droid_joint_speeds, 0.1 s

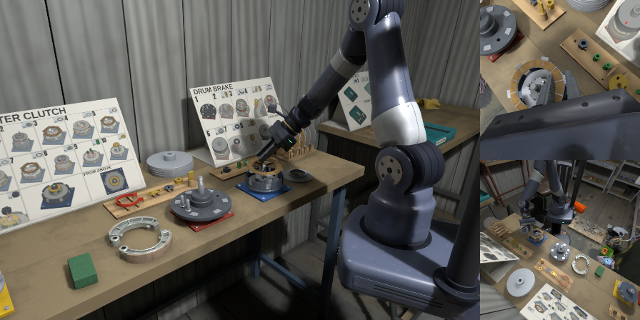R joints 39 32 107 65 43 53, 476 -165 92, 60 30 -74, 57 -81 12, 22. Torso joints 499. Base. Camera 118 814 517, 37 -84 -39, -91 -41 1

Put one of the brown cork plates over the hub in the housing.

[0.00, 0.17, 0.04, 0.23, -0.08, -0.30, 1.00, 0.000, 0.000, 0.000, 0.00]
